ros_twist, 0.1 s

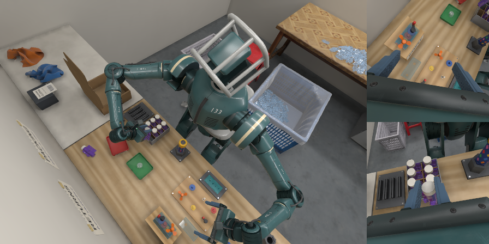R 308 -181 162, -75 0 -66, -1 100 1, 26. L 422 316 249, 23 -62 -74, -94 -35 0, 110. Base. Camera 576 217 1098, -41 -28 -87, -71 70 11

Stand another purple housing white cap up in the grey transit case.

right_twist: {linear: {x: -0.021, y: 0.004, z: -0.019}, angular: {x: 0.00, y: 0.69, z: 0.00}}
right_gripper: {position: 0.000}
left_twist: {linear: {x: 0.000, y: 0.000, z: 0.000}, angular: {x: 0.00, y: 0.00, z: 0.00}}
left_gripper: {position: 0.110}
cmd_vel: {linear: {x: 0.000, y: 0.000}, angular: {z: 0.00}}
